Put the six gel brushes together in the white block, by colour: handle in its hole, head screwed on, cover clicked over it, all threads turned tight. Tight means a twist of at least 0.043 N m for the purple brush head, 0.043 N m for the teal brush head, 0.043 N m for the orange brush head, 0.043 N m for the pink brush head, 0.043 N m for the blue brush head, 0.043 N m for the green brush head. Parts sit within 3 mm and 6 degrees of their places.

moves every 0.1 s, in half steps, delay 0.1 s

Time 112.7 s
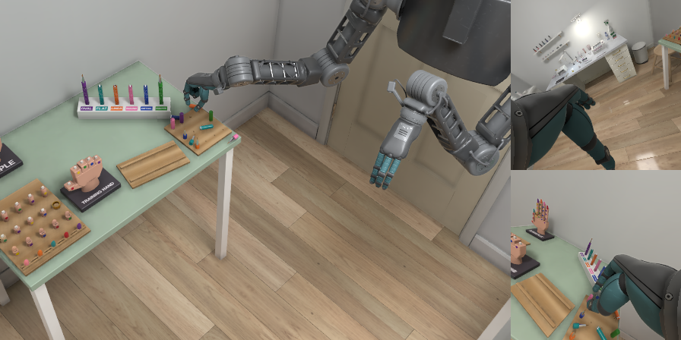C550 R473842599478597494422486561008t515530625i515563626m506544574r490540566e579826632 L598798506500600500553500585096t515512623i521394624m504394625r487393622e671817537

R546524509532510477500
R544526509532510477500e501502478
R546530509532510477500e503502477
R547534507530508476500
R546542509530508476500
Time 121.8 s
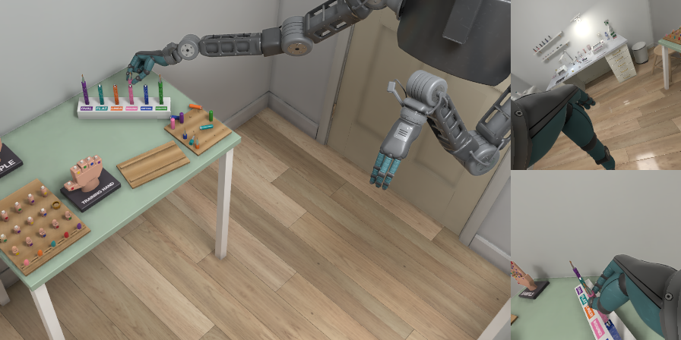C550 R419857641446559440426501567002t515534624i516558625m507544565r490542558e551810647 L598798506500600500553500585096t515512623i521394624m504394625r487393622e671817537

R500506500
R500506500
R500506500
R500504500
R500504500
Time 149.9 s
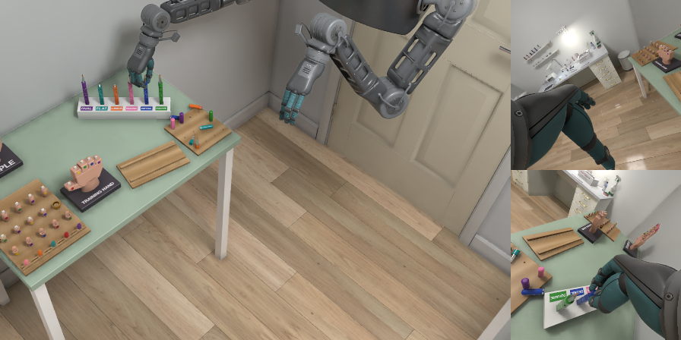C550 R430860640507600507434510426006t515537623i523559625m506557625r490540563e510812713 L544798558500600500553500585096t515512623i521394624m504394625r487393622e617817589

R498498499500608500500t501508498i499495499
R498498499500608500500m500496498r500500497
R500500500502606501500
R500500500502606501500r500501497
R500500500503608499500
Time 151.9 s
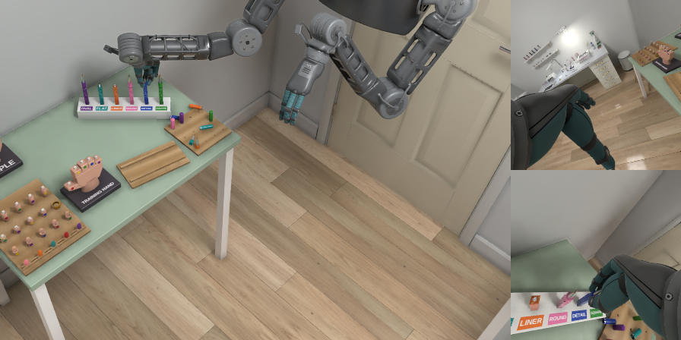C550 R429860641494599490545512589007t515536624i523558625m506557625r489544555e509812645 L543798558500600500553500585096t515512623i521394624m504394625r487393622e617817589

hold
R500498500500496500500t501504499i499498499
R500498500500486500500t500501500i500499500m500499500
R500500500500452500500t500498500i500501500m500501500
R500502500500418500500t500497500i500503500m500503500
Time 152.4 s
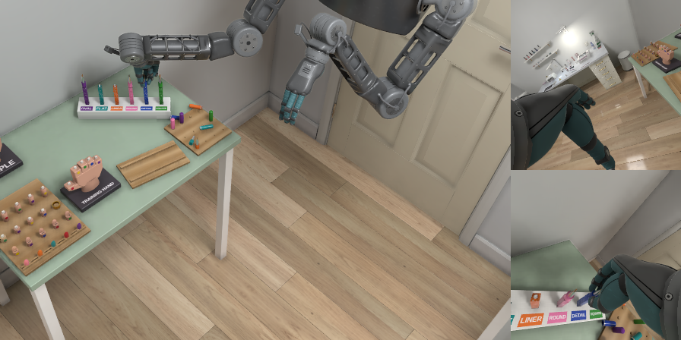C550 R429860641495599489538512592008t515535624i524559625m506558625r489543556e510813645 L543798558500600500553500585096t515512623i521394624m504394625r487393622e617817589

R500502500500398500500
R501500498500392500500
R501500498500392500500m500502500r500499503
R500500500502394501500t500499500m500502500r500499505e532532601
R499500502502394501500r501499505e510520631
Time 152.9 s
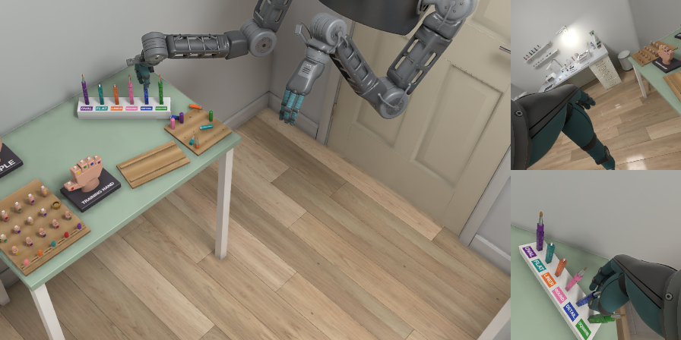C550 R430860640505599490450511586013t515533624i524561625m506561625r489542558e521824660 L543798558500600500553500585096t515512623i521394624m504394625r487393622e617817589

R497500501500392500500r501499506
R500500500498392499500e503498617
R501500498498394499500r500499504
R500498500498394499500
R497498503497394501500
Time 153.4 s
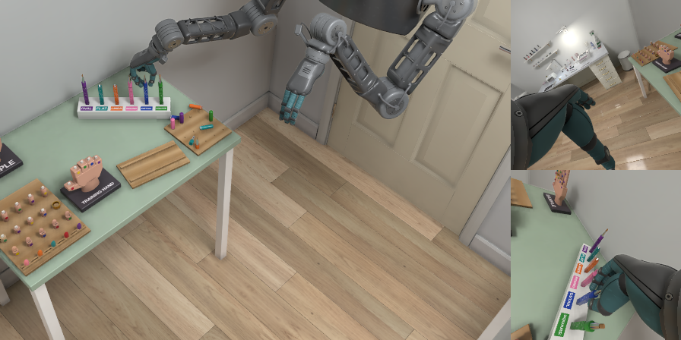C550 R430860640510599499401510508015t515532624i524561625m506562625r490540565e523825690 L544798558500600501553500585096t515512623i521394624m504394625r487393622e617817589

R497498503497394501500
R497500501498394499500
R496498500500392500500
R496498500500392500500
R497498503498394499500
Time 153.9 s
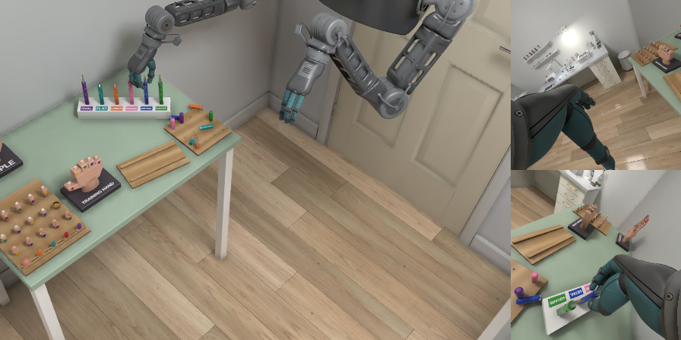C550 R430860640506600508437510423015t515532624i524561625m506562625r490540566e513815711 L543798558500600500553500585096t515512623i521394624m504394625r487393622e617817589

R497498501498402499500e439460499
R497498501498436499500
R497498501
hold
hold
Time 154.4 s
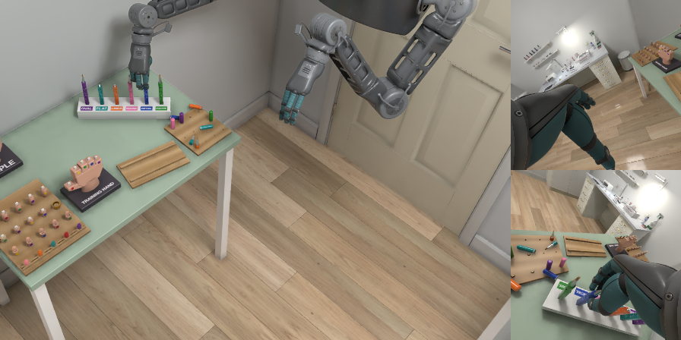C550 R430859640501600509488509401015t515532624i524561625m506562625r490540566e501806713 L543798558500600500553500585096t515512623i521394624m504394625r487393622e617817589

R498500499t500503500i500496500m500495500
R499502497500504500500
R501502498500506500500i500496500m500495500
R500500500500516500500t500503500
R499500502500548500500t501502499m500499499
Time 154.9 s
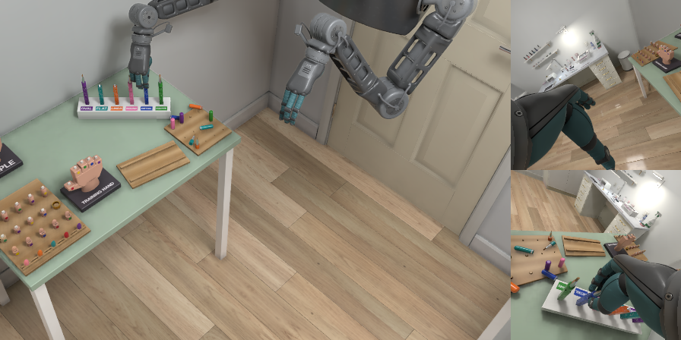C550 R430860640501600509485509402009t515534624i524558625m506558625r490540566e502807713 L543798558500600500553500585096t515512623i521394624m504394625r487393622e617817589

R500502500500584500500t501507498i499497499m500497498r500500498
R502502501500602500500t502510496i499495498m500495497r500500497
R500500500500606500500t502509497e560550467
R498500499498608499500t502509497r500500497
R498498499498608499500r500500497
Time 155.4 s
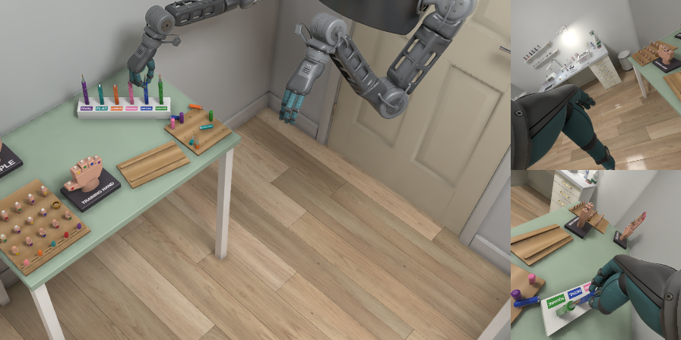C550 R430860641508600505420510440006t515536623i524557625m507557624r490540563e513815712 L543798558500600500553500585096t515512623i521394624m504394625r487393622e617817589

R498498499500608500500
R498498499502608501500r500500497
R500500500503608499500
R500500500501606498500
R500500500501606498500m499496499r500501498e491504400
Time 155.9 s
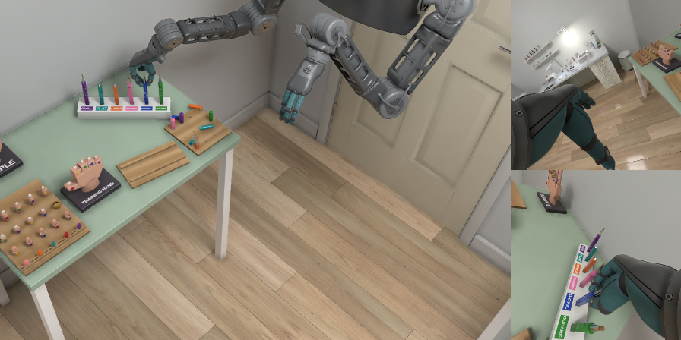C550 R430860641509599495406511531006t515536623i524557625m507557624r490540559e522825690 L544798558500600500553500585096t515512623i521394624m504394625r487393622e617817589

R500500500501608498500
R500500500503608499500
R501500498503606499500r500501499
R501500498501606498500
R501500498501608498500e455460419
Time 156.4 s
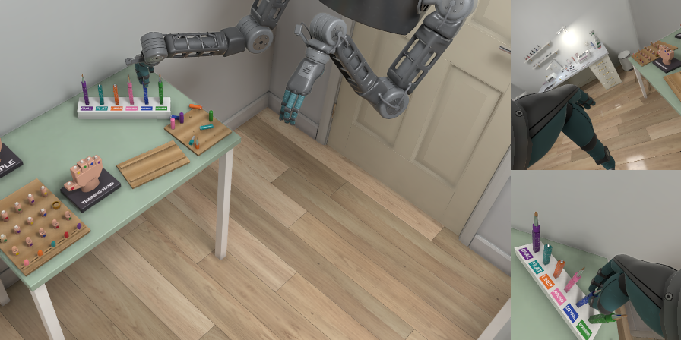C550 R429860641502599489471511595006t515536623i524557625m506557625r490542557e519823665 L544798558500600500553500585096t515512623i521394624m504394625r487393622e617817589

R500498500501608498500t501508498i499495498r500501499
R499498502500600500500e460446417
R502500501500564500500
R503500497
hold
